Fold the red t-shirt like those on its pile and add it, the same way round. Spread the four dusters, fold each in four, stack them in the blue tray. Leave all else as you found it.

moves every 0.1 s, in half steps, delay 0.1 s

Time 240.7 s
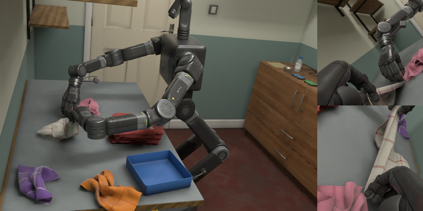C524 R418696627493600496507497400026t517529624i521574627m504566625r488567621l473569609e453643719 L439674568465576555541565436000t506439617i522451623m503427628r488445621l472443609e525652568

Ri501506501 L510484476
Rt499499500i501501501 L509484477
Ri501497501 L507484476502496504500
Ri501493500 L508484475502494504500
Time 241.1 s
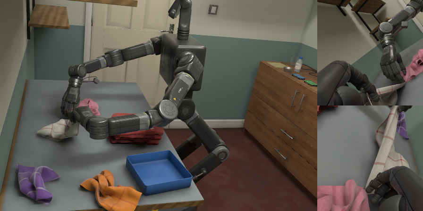C524 R418696627493600496507496400030t516528624i521581627m504566625r488567621l473569609e454643720 L441673567465576555542565437000t506439617i522451623m503427628r488445621l472443609e526651567

Ri500490499 L511482474
Ri500486499 L511480474502494501500
R499546513t499499500i499481498 L512480477
Rt500499500i499477498 L513480475502494504500
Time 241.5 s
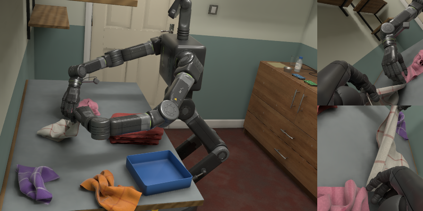C524 R418696626494600495507495400032t515528624i522584627m504566625r488567621l473569609e454643719 L442672565464575555543566438000t506439617i522451623m503427628r488445621l472443609e528651566

Ri499474497
Ri499471496
Ri498468494
Ri498466493
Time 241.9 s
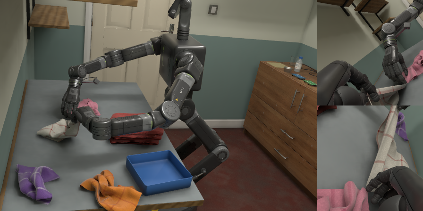C524 R418696625494600494507495400032t514527624i522582627m504566625r488567621l473569609e454643719 L442672565463575555543566438000t506439617i522451623m503427628r488445621l472443609e529651566

Rt501499501i498464491
R496546523i499477495r500499500l500499500
Rt502508498i500485496m500497499r500496500l500496500
Rt502515496i500486497m500495499
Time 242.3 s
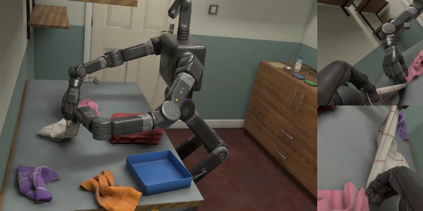C524 R418696625493600496507496400029t514526625i521575626m504566625r488566621l473569609e454643718 L442672564463575555543566439000t506439617i522451623m503427628r488445621l472443609e529651566

Rt502516495r500497500
Rt502518494i500480496m500496498 L505482480
R494546522i500480497l500499500 L506482478
Rt501504499i500481497m500499499 L509480477
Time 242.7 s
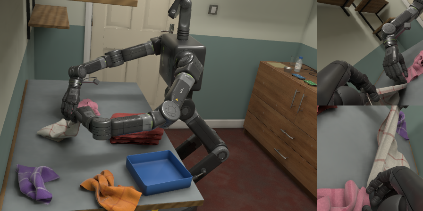C524 R418696625494600495507496400012t516543620i521578625m504561624r488563621l473565609e454643719 L442671564463575555543566439000t506439617i522451623m503427628r488445621l472443609e529651566

Rt499485506i500499500m500503502r500503500l500503500 L512480477
Rt499490505i500495500m500501502l500503500
R496546523t499489504i499496500m500503502
Rt499500500i499488500m501500500
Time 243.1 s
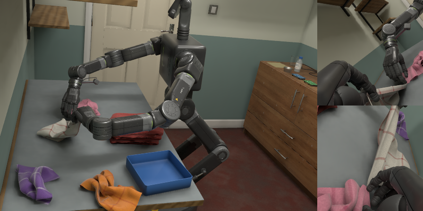C524 R418696626494600495507495400019t516540622i522586625m504562625r488565621l473567609e454643719 L443671563463575554543566438000t506439617i522451623m503427628r488445621l472443609e529651566

Rt500505498i499484499m500498499 L504484481
Rt501507498i499482500
R494546518t501508497i499481499m500497499
hold
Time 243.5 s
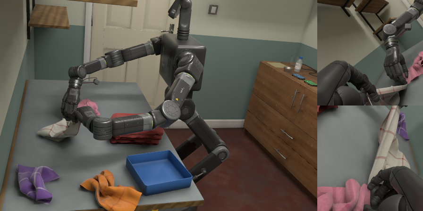C524 R418697626494600494507495400014t516545620i521586625m504561624r488566621l473568609e454644719 L443671563463575554543566439000t506439617i522451623m503427628r488445621l472443609e529651566

Rt500501499i499482499
Rt500499501 L498500499500500500500
Rt500498501i500483500
hold
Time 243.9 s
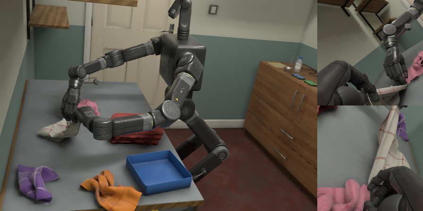C524 R418697625494600494507494400010t516547619i521585624m504560624r488566621l473568609e454644719 L443671564463575554543566438000t506439617i522451623m503427628r488445621l472443609e528651566

hold
R494546522
Ri499485500
Rt500497501i499486500m500501500
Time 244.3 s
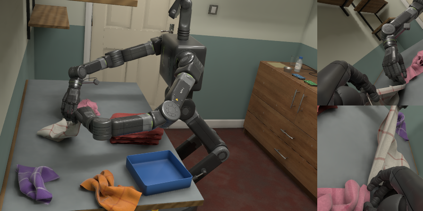C524 R418697625494600494507495400011t516546620i521585625m504559624r488566621l473568609e454644719 L443672564463575554543566438000t506439617i522451623m503428628r488445621l472443609e528651566

Rt500496502 L503492490
Ri500486500 L505490487
Rt500499501 L505490484
L505488484
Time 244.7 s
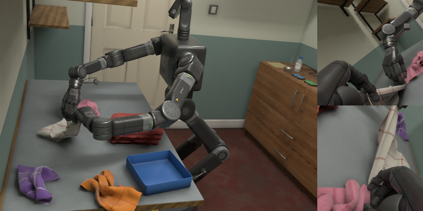C524 R418697626494600494507494400015t516543621i521585625m504560624r488566621l473568609e454644719 L443671564463575555543566438000t506439617i522451623m503427628r488445621l472443609e528651566

Rt500499500 L506488482
Rm500501500 L507486481
Rt499497501i499486500 L507486481
Rt499499500i499485500 L508484479
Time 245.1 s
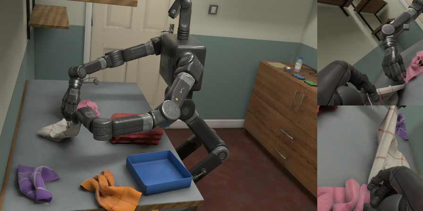C524 R418697626494600494507494400015t516543621i522586625m504561624r488566621l473568609e454644719 L444671563464576555543565438000t506439617i522451623m503427628r488445621l472443609e528651566

Rt500502499i499483499m500499500 L509482477
Rt500503499 L510480476
Rt500504499i499482500 L511480474
Rt500503499i499481500m500499500 L512480472
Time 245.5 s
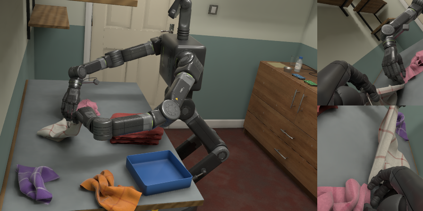C524 R418697626494600494507494400015t516544620i521587624m504561624r488566621l473568609e454644719 L444671563464576554543565437000t506439617i522451623m503427628r488445621l472443609e528650566

L512480472
R492546521 L511478474
R492548521i499477499 L511478474
Rt500502499i499475499m500499500 L511478474
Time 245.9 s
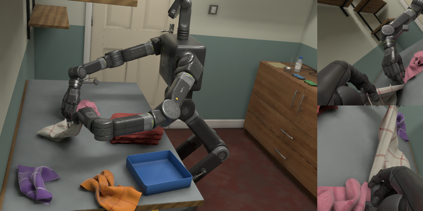C524 R418697625494600493507494400014t516547619i522592625m504560624r488566621l473568609e454644719 L445671561465576554543565437000t506439617i522451623m503427628r488445621l472443609e528650565

Rt500503498m500498499 L510478476
Rt500504498
Ri499473498 Li497513493
R492548525t501504498i498471498m500498499
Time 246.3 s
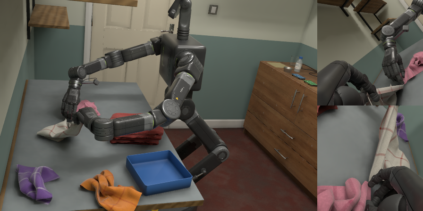C524 R418697625494600493507493400011t517550618i522593625m504559623r488566621l473568609e454644719 L446670560465576554543565437000t506439617i522451623m503427628r488445621l472443609e528649565

L508480479
Rt500501500m500499500 Lt511480487i496509496
R492548525t500499501i498472499 Li496508496
Rt500498501i499473499 Li497509495
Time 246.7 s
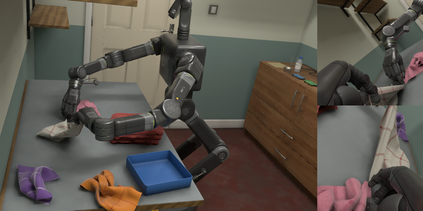C524 R419697625494600493507493400007t517553617i522593624m504558623r488566621l473568609e454644719 L446670560464576554543565437000t507437617i522452622m503427628r488445621l472443609e528649565

Rt500497501m500501500 Lt513479487i499513493m502521492r500501500l500501500
Rt500496501i499474499 Li498512494
Rt500497502m500501501
Rt500499500
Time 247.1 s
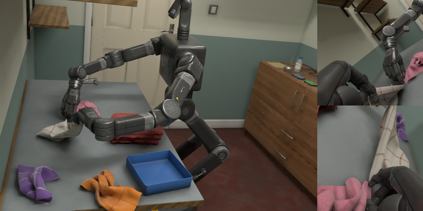C524 R418697625494600493507493400011t517550618i522593624m504558623r488566621l473568609e454644719 L446670560464576554543565437000t507437617i521452622m504427628r488446621l472444609e528649565

Rt500503499i498472499m500499500
Rt500503499
hold
Rt500499500
Ri498473499m500501500
Rt500497501
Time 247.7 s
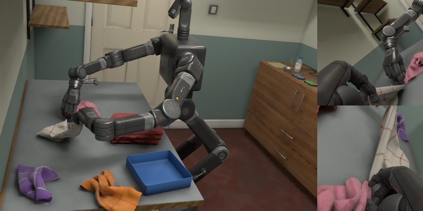C524 R419697625494600493507493400010t517551618i522593624m504558623r488566621l473568609e454644719 L446670560464576554543565437000t507437617i522453622m504427628r488446621l472444609e528649565

R492542525t499492503i499474500m500503501r500501500l500501500
R492536525t498482506i499475501m500508502r500503500l500503500
R491528523t498477506i499476501m500510502r500504500l500504500
R494520522t499478504i498472500m500509502
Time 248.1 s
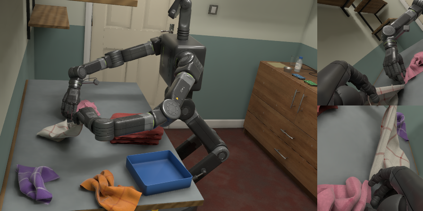C524 R418697625494600494507495400023t516542621i523594625m504564624r488568621l472570609e454644719 L446670559464576554543565438000t507437617i522453622m504427628r488446621l472444609e529649565

R494512522t499489503i498493501m500502501r500505500l500506500
R494504522t500503500i499495500m500496500
R496490519t502519495i499492500m500491498
R497474512t503529488i499480500m500490497 Lm501521492
